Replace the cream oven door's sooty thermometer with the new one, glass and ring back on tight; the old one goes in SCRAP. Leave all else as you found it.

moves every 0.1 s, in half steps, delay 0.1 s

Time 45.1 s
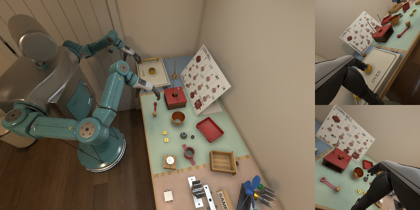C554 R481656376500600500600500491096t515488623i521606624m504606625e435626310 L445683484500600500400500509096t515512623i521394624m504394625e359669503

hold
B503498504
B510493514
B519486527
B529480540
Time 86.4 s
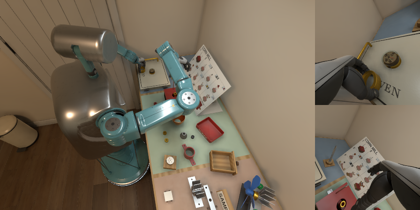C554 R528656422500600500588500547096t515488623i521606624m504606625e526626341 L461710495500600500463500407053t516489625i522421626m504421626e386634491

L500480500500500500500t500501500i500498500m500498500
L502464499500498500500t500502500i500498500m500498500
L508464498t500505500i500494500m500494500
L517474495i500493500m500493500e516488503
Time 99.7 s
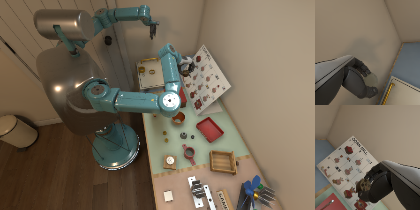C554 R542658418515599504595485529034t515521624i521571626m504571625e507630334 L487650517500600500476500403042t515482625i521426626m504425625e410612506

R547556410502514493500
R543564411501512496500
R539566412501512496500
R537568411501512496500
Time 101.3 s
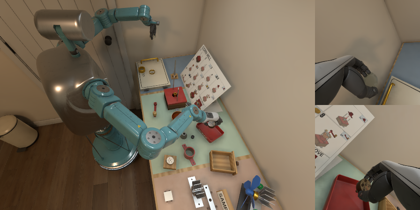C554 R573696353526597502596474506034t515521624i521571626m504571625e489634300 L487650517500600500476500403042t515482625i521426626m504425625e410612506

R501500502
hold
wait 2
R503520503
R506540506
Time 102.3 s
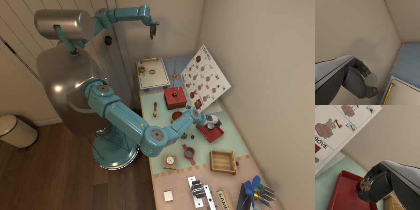C554 R575706354526597502596474506034t515521624i521571626m504571625e492637304 L487650517500600500476500403042t515482625i521426626m504425625e410612506

R500520500
hold
hold
hold
Rt501508499i500495499m500497499
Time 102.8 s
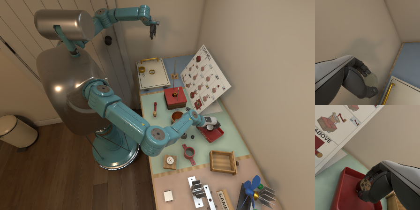C554 R575709355526597502596474506034t515521624i521571626m504571625e492638304 L487650517500600500476500403042t515482625i521426626m504425625e410612506

R500500500500498500500t499500500i500499500m500499500
R500498500t500499500i500501500m500501500
R500496500500498500500t500499500i500502500m500502500
R500478500500500500500t500499500i500503500m500503500
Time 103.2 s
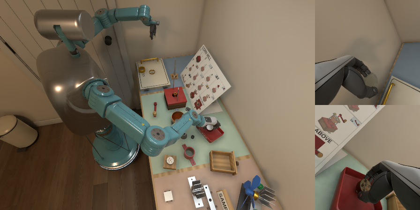C554 R575709355526597502596474507038t515519624i521572626m504572625e492638304 L487650517500600500476500403042t515482625i521426626m504425625e410612506

R497460497500502500500t500498500i500503500m500503500
R481460485499502504500t500492500i500509500m500508500
R461470470500500506500t500490500i500511500m500511500
R436480451500500508500
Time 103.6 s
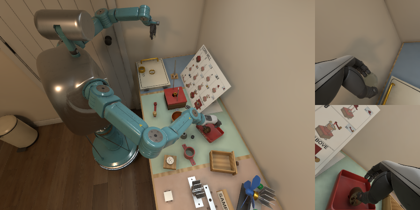C554 R571701352524597502597476506052t515513625i521580626m504580625e489634299 L487650517500600500476500403042t515482625i521426626m504425625e410612506

R418488438499498509500
R408492435499498511500
R404494436500498513500
R404494436500498513500
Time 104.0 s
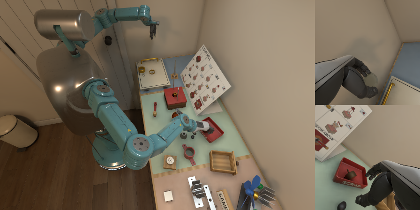C554 R552699338517599501598483508061t515509624i521585626m504585625e475623288 L487650517500600500476500403042t515482625i521426626m504425625e410612506

R402494436500498513500e418448461
R404496436500498513500
R406498435500498513500
R407502431500498513500
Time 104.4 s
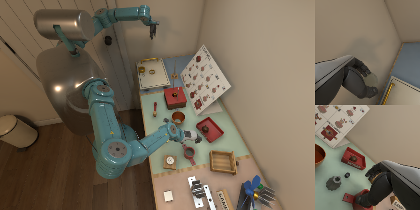C554 R532698324509600501599491509061t515509624i521585626m504585625e458612281 L487649517500600500476500403042t515482625i521426626m504425625e410611506

R409504432499498511500
R414506433499498511500
R424506438499500509500
R441502452500500506500
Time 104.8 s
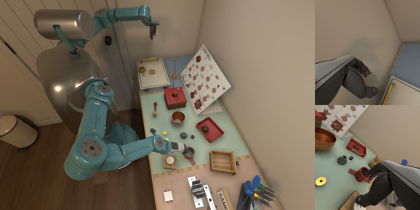C554 R514699310502600500599498510061t515509624i521585626m504585625e443603280 L487650517500600500476500403042t515482625i521426626m504425625e410611506

R456502468499500504500
R476500483
hold
hold
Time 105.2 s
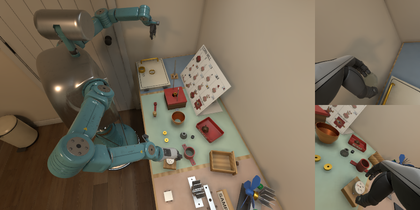C554 R508699306501600500599499510061t515509624i521585626m504585625e438600280 L487650517500600500476500403042t515482625i521426626m504425625e410611506

R502502499
hold
R500500500
hold
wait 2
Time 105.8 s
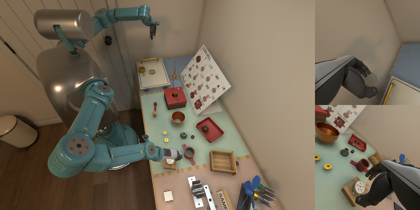C554 R508699306500600500599500510061t515509624i521585626m504585625e438600280 L487650517500600500476500403042t515482625i521426626m504425625e410611506

R508510500t501501500
R515522502t501506500i500498500m500498500
R513530500t500503500i500499500
R504532501t500503500
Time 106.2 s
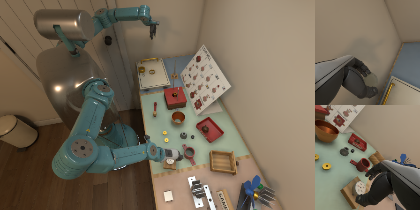C554 R510703306500600500599500510056t515512624i521584626m504583625e441604279 L488650517500600500476500403042t515482625i521426626m504425625e410611506

R500532500t500508499i500495499m500497499
R500530500t500501500i500500499m500499500
R500520500t500506500i500496500m500497500
Rt500496500i500501500m500500501
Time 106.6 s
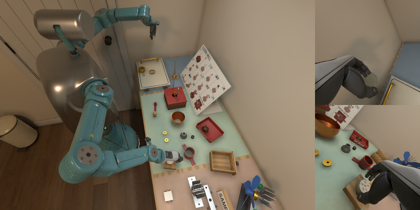C554 R511709306500600500599500510051t515516624i521582625m504581625e442610278 L487650517500600500476500403042t515482625i521426626m504425625e410611506

hold
Ri500501500m500501500
hold
Rt500505500i500495500m500494499
Rm500495500
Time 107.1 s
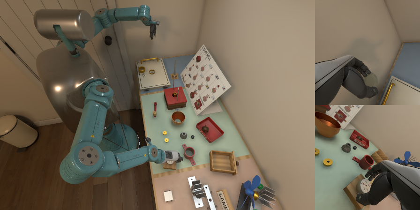C554 R510709306500600500599500510054t515513624i521581625m504581625e442610277 L487650517500600500476500403042t515482625i521426626m504425625e410611506

Ri500495500m500495500
Rt500504500i500495500m500495500
Rt500504500m500495500
Ri500496500m500495500
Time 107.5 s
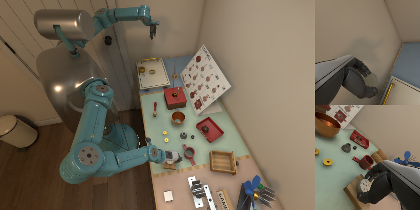C554 R510709306500600500599500510041t515518624i521574625m504574625e442610278 L487650517500600500476500403042t515482625i521426626m504425625e410611506

Rt500504500i500496500m500495500
Rt500499500i500496500m501500500
Rt500501500i500501500m500499500
Rt500507499i500498499m500498499
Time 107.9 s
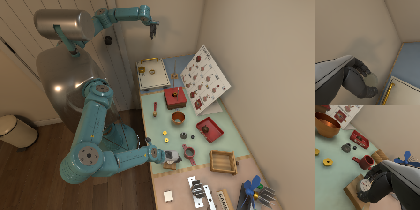C554 R510709306500600500599500510038t515519624i521571625m504572626e442610278 L487650517500600500476500403042t515482625i521426626m504425625e410611506

Rt501514498i500494499m500495499
Rt501517497i499491498m500494498
R500486500t501515497i499491498
R500460500t501516497i499490498m500493498
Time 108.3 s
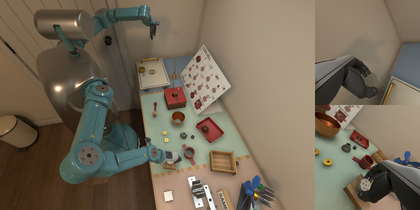C554 R510709306500600500599500510035t516521624i521571625m504571625e441609278 L487650517500600500476500403042t515482625i521426626m504425625e410611506

R501446502
R504448505t500514497i500491498
R514454523t500516496i500490498
R528456548501502502500
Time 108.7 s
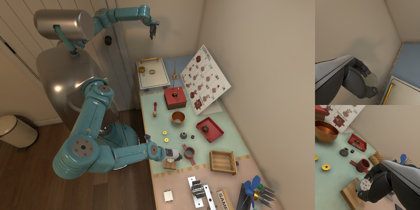C554 R511698307500600500599500510034t516521624i521571625m503571625e441599281 L487650517500600500476500403042t515482625i521426626m504425625e410611506

R537456572
R541454590
R541452596
R537450597
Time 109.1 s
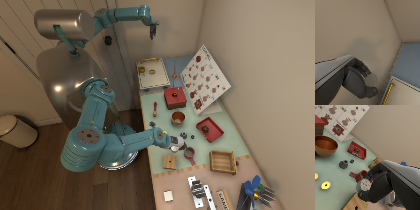C554 R518689322499600500600501509034t515521624i521571625m503571625e452595284 L487650517500600500476500403042t515482625i521426626m504425625e410611506

R534450601e552526505
R528450602499498498500
R522450604501496497500
R517450606
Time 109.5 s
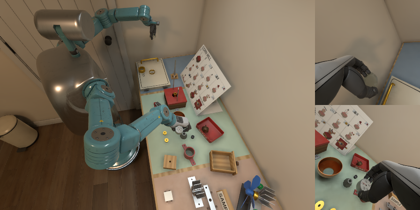C554 R524679344500600499600500510034t515521624i521571625m503571625e464602286 L487650517500600500476500403042t515482625i521426626m504425625e410612506

R506450607500496500500
R498454608500494500500
R490458608
R483464606500496500500e607660594
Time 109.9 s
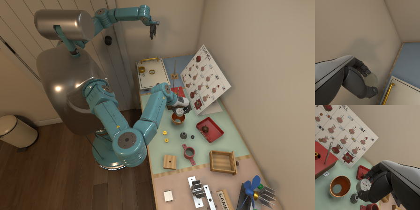C554 R525669366500600500599500513034t515521624i521571625m503571625e483625294 L487650517500600500476500403042t515482625i521426626m504425625e410612506

R473472607500494500500e597632621
R463478610500492500500e582578634
R455488611499494498500e568530623
R453498609499494498500e556498617
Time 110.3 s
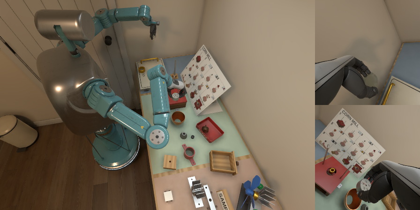C554 R518663389499600501599500517034t515521624i521571625m503571625e500643320 L488649517500600500476500403042t515482625i521426626m504425625e410611506

R451510605500492500500e543486610
R451518604501492502500e533480605
R450526602501492502500e524474602
R450532600500494500500e517470600
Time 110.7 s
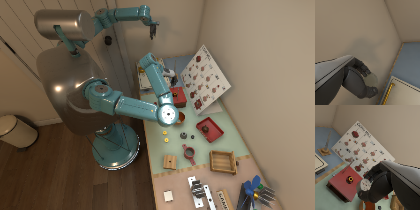C554 R508666411500600500598500522034t515521624i521571625m503571625e508639342 L487650517500600500476500403042t515482625i521426626m504425625e410612506

R452540599500494500500e510468598
R455544598502492499500e502468594
R460546599503492501500e494480594
R464548597501494502500e484502595
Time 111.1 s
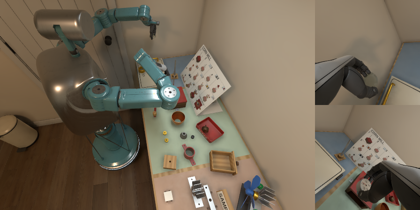C554 R498674431500600500596500527034t515521624i521571625m503571625e508633363 L487650517500600500476500403042t515482625i521426626m504425625e410612506

R466552599500494500500e477518593
R466552599502492499500
R469554600502492499500
R473552601503494501500
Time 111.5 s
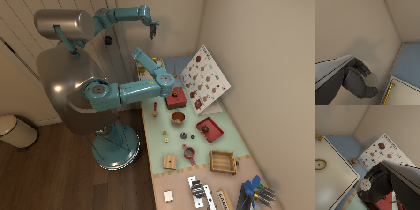C554 R490685452500600499595500531034t515521624i521571625m503571625e501638383 L487650517500600500476500403042t515482625i521426626m504425625e410612506

R476550602503494501500
R478548603502492499500e445518578
R481542600500492500500e440512576
R484532595500494500500e438510570
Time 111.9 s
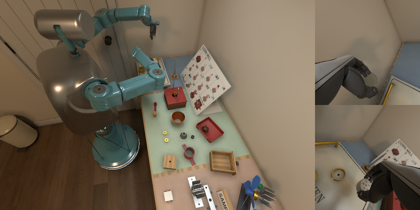C554 R485695473500600500593500536034t515521624i521571625m503571625e490642399 L487649517500600500476500403042t515482625i521426626m504425625e410611506

R487522579503494501500e446510555
R493512557e460504538
R496504535502496499500
hold
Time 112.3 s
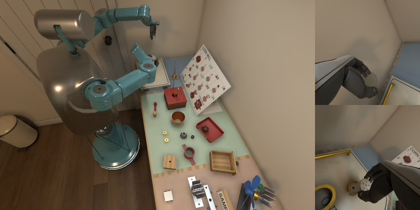C554 R482699488500600500592500539034t515521624i521571625m503571625e480643409 L487650517500600500476500403042t515482625i521426626m504425625e410611506

hold
hold
hold
hold
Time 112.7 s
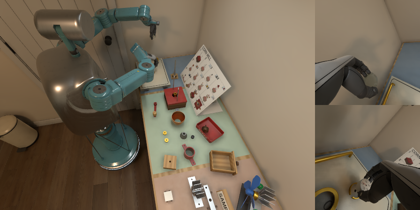C554 R482699489500600500592500540034t515521624i521571625m503571625e480643409 L487650517500600500476500403042t515482625i521426626m504425625e410612506

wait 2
R500502500
R498506501500498500500
R496510501500496500500
R497512503
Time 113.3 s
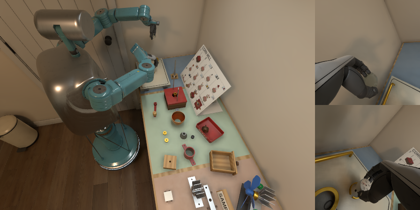C554 R482700489500600500591500541034t515521624i521571625m503571625e480643409 L487650517500600500476500403042t515482625i521426626m504425625e410612506

R499512503
R500512500
R502512499
R502510499
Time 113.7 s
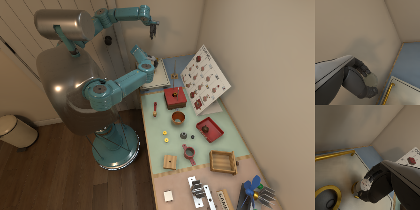C554 R482703489500600500591500541034t515521624i521571625m503571625e479645409 L487650517500600500476500403042t515482625i521426626m504425625e410612506

R500510500
R498512501
R498512501
R500512500
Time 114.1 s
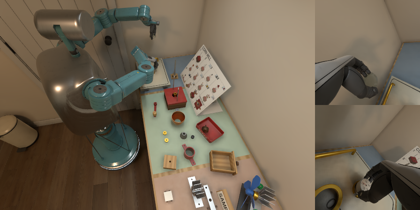C554 R482705490500600500591500541034t515521624i521571625m503571625e478646409 L487650517500600500476500403042t515482625i521426626m504425625e410612506

R502512499
R500512500
R500512500
R500512500
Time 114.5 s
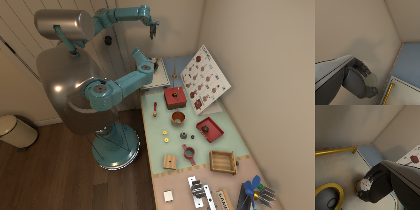C554 R482708490500600500591500541034t515521624i521571625m503571625e478648409 L487650517500600500476500403042t515482625i521426626m504425625e410612506

R500512500e495516497
R498510501e495518497
R500500500
hold
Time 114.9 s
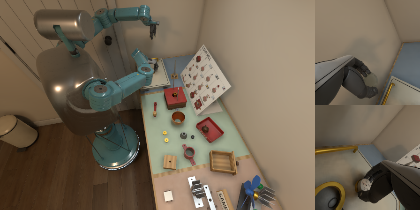C554 R482709490500600500591500541034t515521624i521571625m503571625e477650408 L487650517500600500476500403042t515482625i521426626m504425625e410612506

hold
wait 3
Rt502515497i499491498m501494499
Rt501507499i499496499m501497499
R499500498t499500500i501500500m499500500
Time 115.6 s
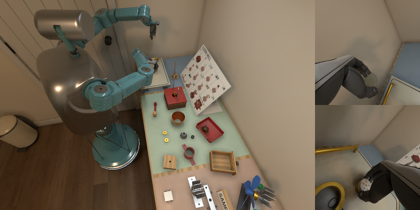C554 R482709490500600500591500541034t515521624i521571625m504571625e477650408 L487650517500600500476500403042t515482625i521426626m504425625e410612506

R500500500500502500500t499499500i500501500m500501500
R500496500t500499500i500501500m500502500
R500476500t500498500i500502500m500502500e506482500
R499456496500498500500t500497500i500503500m500503500e516472497
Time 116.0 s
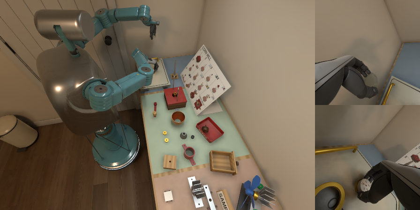C554 R482708489500600500591500540039t515519624i521573625m503573626e478649409 L487650517500600500476500403042t515482625i521426626m504425625e410612506

R498452482500504500500t500492500i500509500m500509500
R498460461500512500500t500487500i500514500m500514500
R497470432500518500500t500487500i500514500m501514500
R498478406498520501500
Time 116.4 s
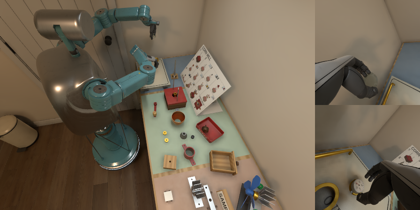C554 R482699484500600501593499536059t515510625i521584625m503584626e484645404 L487650517500600500476500403042t515482625i521426626m504425625e410612506

R497486392498522501500e550506440
R496488388499524503500e546502439
R494488387498526501500e545484444
R494486387498526501500e543462449
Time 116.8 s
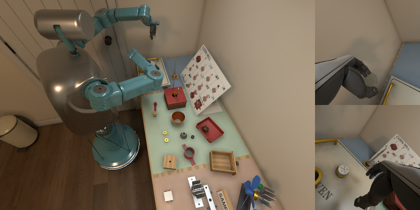C554 R481696462500600501598500520072t515503624i521590625m504590626e495645392 L487649517500600500476500403042t515482625i521426626m504425625e410611506

R496484388498526501500e541446451
R497484390498526501500e536438455
R496484394496524501500e529434459
R495482405496520501500e523432461
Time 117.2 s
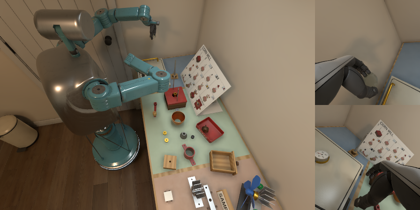C554 R481692439500600501600500503072t515503624i521590625m504590626e502633382 L487650517500600500476500403042t515482625i521426626m504425625e410612506

R495486424498514501500e514440470
R498490446498510501500e508454479
R499496471e505476488
Re501490497
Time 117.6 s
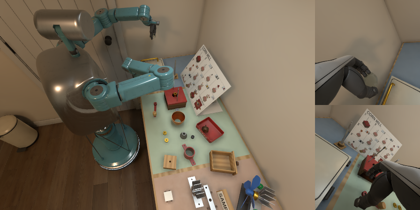C554 R480690424500600501600500493072t515503624i521590625m504590626e505624377 L487649517500600500476500403042t515482625i521426626m504425625e410611506

hold
hold
hold
B501496498
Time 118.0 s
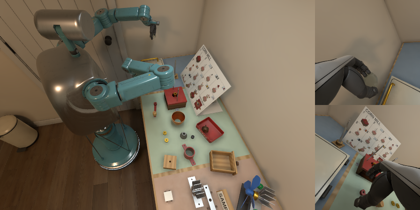C554 R480690424500600500600500493072t515503624i521590625m504590626e505623377 L487650517500600500476500403042t515482625i521426626m504425625e410612506

B502486493
B504471485
R505500494 B506458478
B507448473
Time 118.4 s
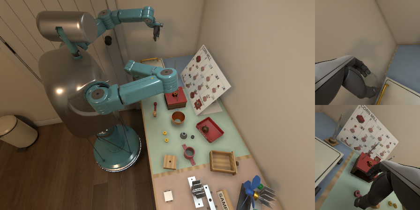C554 R489690412500600500599500489072t515503624i521590625m504590626e512623364 L500650504500600500472500404042t515482625i521426626m504425625e422612497

B508444471
B508445471
B507451474
B505461479
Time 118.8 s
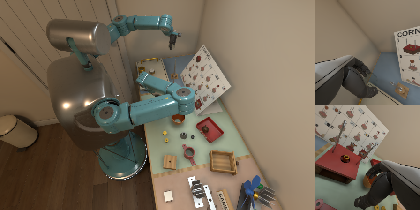C554 R508690384500600500598500480072t515503624i521590625m504590626e526623335 L527650476500600500464500407042t516482625i521426626m504425625e448612475

B504475486
B502489494
hold
hold
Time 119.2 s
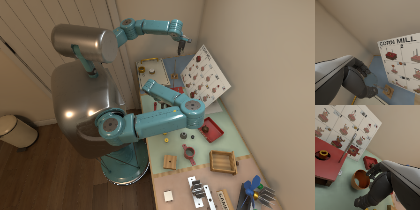C554 R513690376500600500598500478072t515503624i521590625m504590626e529623326 L534650467500600500461500408042t516482625i521426626m504425625e456612468

hold
hold
hold
hold
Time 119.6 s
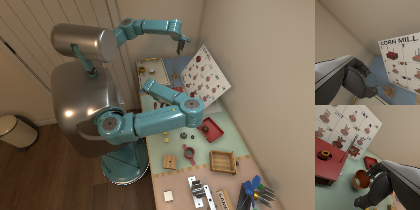C554 R512690377500600500598500478072t515503624i521590625m504590626e529623327 L534650467500600500461500408042t516482625i521426626m504425625e455612468

L482518508
L463538516500502500500
L445556526500504500500
L434566531500504500500
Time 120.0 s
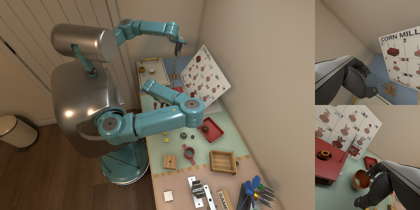C554 R512690377500600500598500478072t515503624i521590625m504590626e529623327 L527656470500600500460500408042t516482625i521426626m504425625e449615475

L430570530500504500500
L430572530498506501500
L428572531498506501500e428528546
L429572533500506500500
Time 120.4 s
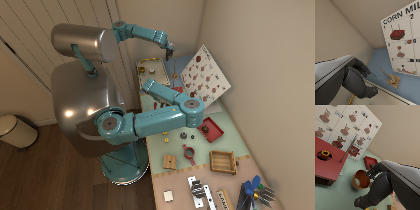C554 R512690377500600500598500478072t515503624i521590625m504590626e529623327 L512671476500600500456500410042t516482625i521426626m504425625e435623486

L428572531500506500500
L428572531499506503500
L428572531499504503500
L431572532500504500500
